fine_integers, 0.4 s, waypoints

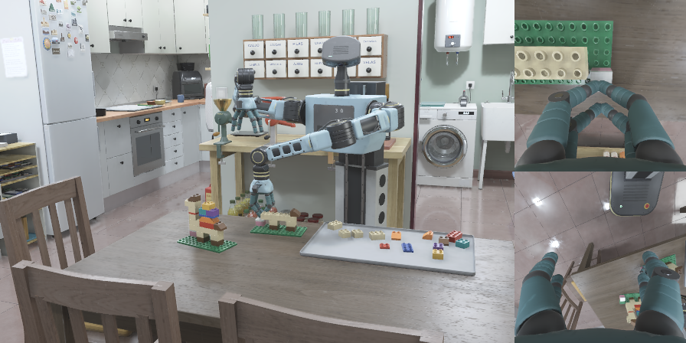R 293 -320 333, 0 0 -100, 0 100 0, 112, tips 19 -66 131, 19 66 131, -19 66 131, -19 -66 131. L 480 -75 49, 0 1 -100, 40 -92 0, 0, tips 19 2 130, 19 -7 130, -19 -3 129, -19 7 130. Camera 1879 1183 609, -72 -66 -21, -67 74 -2
29337,-32020,33260,-13,-31376,-17,11170,1857,-6590,13114,1857,6574,13120,-1857,6573,13120,-1857,-6574,13120,48022,-7528,4876,-30696,-6420,-85,0,1874,243,12958,1857,-657,13000,-1857,-272,12947,-1857,653,12953

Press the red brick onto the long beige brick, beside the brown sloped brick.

29173,-31950,33365,-6,-31401,-9,11170,1857,-6583,13116,1857,6567,13123,-1857,6567,13123,-1857,-6567,13123,47861,-7517,6110,-30732,-6411,-39,0,1871,-2342,11064,1857,3248,9816,-1857,3309,9857,-1857,-2914,10044
